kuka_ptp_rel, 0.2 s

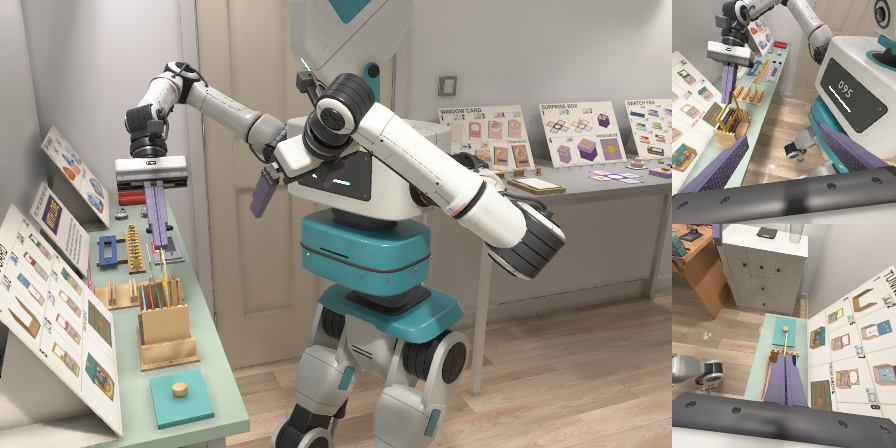R joints -35 124 42 118 -49 40 -25, 457 -136 207, 29 58 -76, 90 -44 0, 1. L joints 87 50 -51 104 -43 92 -25, 339 94 320, -29 -70 -65, -96 19 22, 128. Torso joints 327. Base. Camera 986 794 579, -70 -65 -31, -68 73 1

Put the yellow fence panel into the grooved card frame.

R: PTP_REL {A1 -0.28, A2 -1.24, A3 -0.30, A4 0.55, A5 -0.40, A6 -0.79, A7 -0.72}
R: GRIP(0.0)
L: PTP_REL {A1 0.07, A2 -0.07, A3 -0.02, A4 0.05, A5 -0.02, A6 -0.04, A7 0.11}
